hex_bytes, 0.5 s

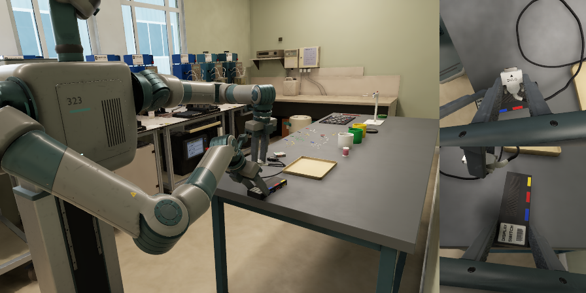R 117 441 951, 45 77 46, 72 0 -70, 59. L 133 372 1058, -7 99 7, 75 1 66, 38. Camera 465, -1 28 96, 100 5 0

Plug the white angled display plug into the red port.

7FC7F87FD8008008009CF29A89B7F5811801733C7B
